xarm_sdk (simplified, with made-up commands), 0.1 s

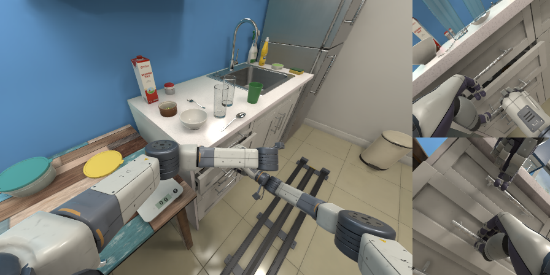R 660 -27 35, 43 63 -65, 36 54 76, 0, tips 16 39 124, 22 52 124, 4 54 123, -12 56 120, -27 54 108. L 595 -33 165, 19 5 -98, -70 -69 -17, 35, tips 15 -21 124, 24 -72 125, 6 -72 126, -10 -40 66, -21 -39 59. Base. Head 12 41. Camera 134 18 693, 74 16 -66, 21 -98 0
right.set_servo_cartesian([660.3, -26.6, 34.6, 130.8, 0.4, 146.1])
right.set_gripper_position(0)
right.move_thumb(16.0, 39.2, 123.5)
right.move_index(22.1, 51.7, 124.3)
right.move_middle(4.1, 53.8, 123.1)
right.move_ring(-11.9, 55.7, 120.1)
right.move_little(-27.3, 54.0, 108.2)
left.set_servo_cartesian([594.6, -33.3, 165.4, -169.9, -5.4, -46.5])
left.set_gripper_position(312)
left.move_thumb(14.9, -21.5, 124.3)
left.move_index(23.8, -71.7, 125.0)
left.move_middle(6.2, -71.8, 125.5)
left.move_ring(-10.0, -40.0, 65.9)
left.move_little(-21.1, -39.4, 59.1)
base.move(0.0, 0.0, 0.0)
head.move(12.0, 41.0)

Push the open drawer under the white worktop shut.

right.set_servo_cartesian([672.9, -7.1, 36.1, 130.7, -0.1, 145.8])
right.move_thumb(18.1, 66.3, 110.6)
right.move_index(19.8, 38.9, 118.5)
right.move_middle(4.7, 51.7, 122.5)
right.move_ring(-11.7, 53.4, 119.1)
right.move_little(-26.6, 49.5, 106.7)
left.set_servo_cartesian([594.1, -33.3, 165.9, -169.9, -5.5, -46.5])
left.set_gripper_position(316)
left.move_thumb(14.8, -21.4, 124.3)
left.move_index(23.9, -72.3, 125.4)
left.move_middle(6.2, -72.7, 125.5)
left.move_ring(-10.1, -39.9, 65.8)
left.move_little(-21.5, -39.5, 58.3)
base.move(0.1, 0.0, 0.0)
